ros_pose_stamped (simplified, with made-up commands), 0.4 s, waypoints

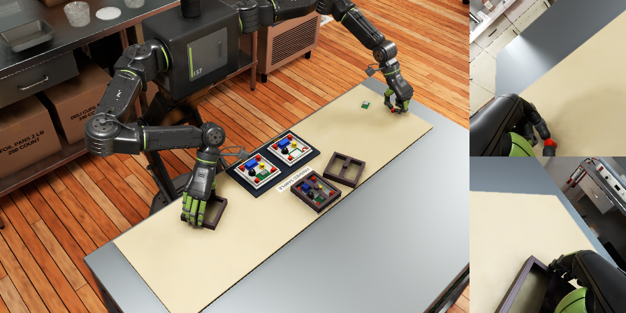R 447 -294 39, -1 0 -100, 50 -87 0, 96, tips 15 -13 123, 21 106 124, 4 106 125, -13 106 121, -28 100 105. L 533 515 17, 0 0 -100, -100 -1 0, 2, tips 17 -34 106, 19 -57 108, 7 -44 72, -10 -40 64, -21 -39 58. Base. Camera 1146 -780 1122, -53 45 -72, 65 76 0
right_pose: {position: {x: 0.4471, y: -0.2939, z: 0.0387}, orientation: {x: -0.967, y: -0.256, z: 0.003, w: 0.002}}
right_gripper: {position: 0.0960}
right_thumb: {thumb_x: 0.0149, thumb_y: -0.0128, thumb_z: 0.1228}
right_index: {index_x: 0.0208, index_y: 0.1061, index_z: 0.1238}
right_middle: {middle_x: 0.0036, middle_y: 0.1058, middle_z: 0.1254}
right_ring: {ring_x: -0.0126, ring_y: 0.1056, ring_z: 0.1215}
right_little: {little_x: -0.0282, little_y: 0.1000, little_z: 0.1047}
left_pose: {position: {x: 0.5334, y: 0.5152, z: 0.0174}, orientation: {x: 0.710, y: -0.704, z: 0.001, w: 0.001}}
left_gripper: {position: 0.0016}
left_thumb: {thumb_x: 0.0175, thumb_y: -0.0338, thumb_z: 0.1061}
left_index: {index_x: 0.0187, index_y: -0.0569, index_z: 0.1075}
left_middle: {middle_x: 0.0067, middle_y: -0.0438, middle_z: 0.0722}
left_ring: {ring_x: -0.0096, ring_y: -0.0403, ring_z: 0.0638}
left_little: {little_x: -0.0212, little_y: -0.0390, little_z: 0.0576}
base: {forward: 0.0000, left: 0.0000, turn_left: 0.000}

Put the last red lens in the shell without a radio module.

right_pose: {position: {x: 0.4471, y: -0.2940, z: 0.0384}, orientation: {x: -0.967, y: -0.256, z: 0.002, w: 0.001}}
right_gripper: {position: 0.0890}
right_thumb: {thumb_x: 0.0150, thumb_y: -0.0049, thumb_z: 0.1246}
right_index: {index_x: 0.0207, index_y: 0.1026, index_z: 0.1249}
right_middle: {middle_x: 0.0033, middle_y: 0.1028, middle_z: 0.1262}
right_ring: {ring_x: -0.0125, ring_y: 0.1042, ring_z: 0.1218}
right_little: {little_x: -0.0285, little_y: 0.1000, little_z: 0.1047}
left_pose: {position: {x: 0.5329, y: 0.5133, z: 0.0203}, orientation: {x: 0.710, y: -0.704, z: 0.001, w: 0.001}}
left_gripper: {position: 0.0000}
left_thumb: {thumb_x: 0.0177, thumb_y: -0.0380, thumb_z: 0.1050}
left_index: {index_x: 0.0195, index_y: -0.0534, index_z: 0.1064}
left_middle: {middle_x: 0.0067, middle_y: -0.0438, middle_z: 0.0675}
left_ring: {ring_x: -0.0096, ring_y: -0.0403, ring_z: 0.0596}
left_little: {little_x: -0.0203, little_y: -0.0400, little_z: 0.0548}
base: {forward: 0.0001, left: 0.0000, turn_left: 0.000}
